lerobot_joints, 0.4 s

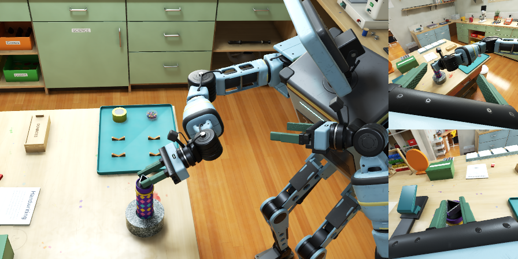R joints 113 19 -84 86 18 -81 -98, 733 -103 198, 89 -19 -40, -21 -98 1, 27. L joints 98 39 -21 133 -96 76 2, 432 95 409, 47 -82 -32, -86 -36 -35, 110. Torso joints 355. Camera 1092 644 1091, -44 -63 -65, -85 52 6
{"right_j1.pos": 113.4, "right_j2.pos": 18.9, "right_j3.pos": -83.7, "right_j4.pos": 85.6, "right_j5.pos": 17.7, "right_j6.pos": -80.6, "right_j7.pos": -98.4, "right_grip.pos": 25, "left_j1.pos": 98.4, "left_j2.pos": 39.4, "left_j3.pos": -21.5, "left_j4.pos": 133.0, "left_j5.pos": -96.4, "left_j6.pos": 75.6, "left_j7.pos": 1.5, "left_grip.pos": 100, "t1.pos": 354.7}

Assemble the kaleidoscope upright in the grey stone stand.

{"right_j1.pos": 113.4, "right_j2.pos": 18.9, "right_j3.pos": -83.7, "right_j4.pos": 85.6, "right_j5.pos": 17.7, "right_j6.pos": -80.6, "right_j7.pos": -98.4, "right_grip.pos": 39, "left_j1.pos": 98.4, "left_j2.pos": 39.4, "left_j3.pos": -21.5, "left_j4.pos": 133.0, "left_j5.pos": -96.4, "left_j6.pos": 75.6, "left_j7.pos": 1.5, "left_grip.pos": 100, "t1.pos": 354.7}
